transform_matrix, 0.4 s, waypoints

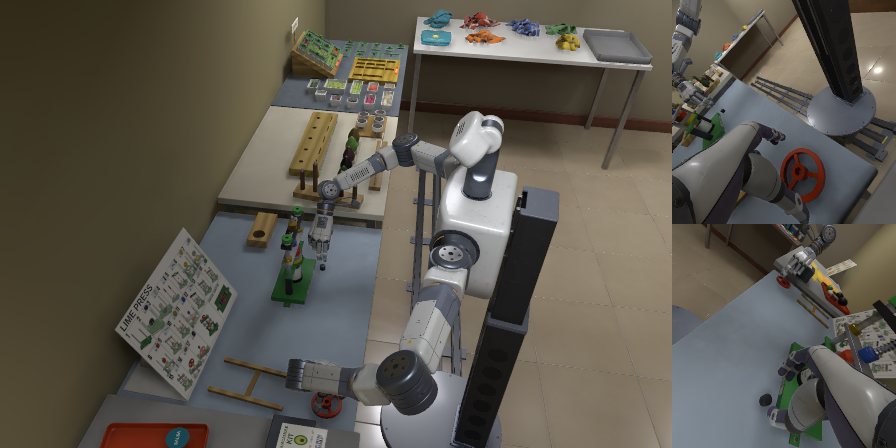R 516 -122 841, -1 0 -100, -9 100 1, 46, tips 15 16 124, 24 78 125, 6 77 125, -10 40 66, -21 39 60. L 317 398 816, 0 0 -100, 16 99 0, 96, tips 15 11 123, 24 -102 125, 6 -105 126, -10 -40 66, -22 -39 59. Base. Camera 26 1223 2088, 25 -75 -62, -94 -33 2
right matrix: -0.995 -0.095 -0.006 0.516 -0.095 0.995 0.004 -0.122 0.006 0.005 -1.000 0.841; gripper: 0.046; thumb: 0.015 0.016 0.124; index: 0.024 0.078 0.125; middle: 0.006 0.077 0.125; ring: -0.010 0.040 0.066; little: -0.021 0.039 0.060
left matrix: -0.987 0.158 0.003 0.317 0.158 0.987 -0.002 0.398 -0.003 -0.001 -1.000 0.816; gripper: 0.096; thumb: 0.015 0.011 0.123; index: 0.024 -0.102 0.125; middle: 0.006 -0.105 0.126; ring: -0.010 -0.040 0.066; little: -0.022 -0.039 0.059
base: 0.000 0.000 0.000

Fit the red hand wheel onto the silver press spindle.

right matrix: -0.983 -0.182 -0.002 0.523 -0.182 0.983 -0.004 -0.122 0.003 -0.003 -1.000 0.818; gripper: 0.047; middle: 0.007 0.078 0.125; ring: -0.010 0.040 0.065
left matrix: -0.987 0.158 0.002 0.317 0.158 0.987 -0.002 0.398 -0.002 -0.002 -1.000 0.815; gripper: 0.095; thumb: 0.015 0.011 0.124; index: 0.024 -0.105 0.125; middle: 0.006 -0.104 0.126; little: -0.021 -0.039 0.059
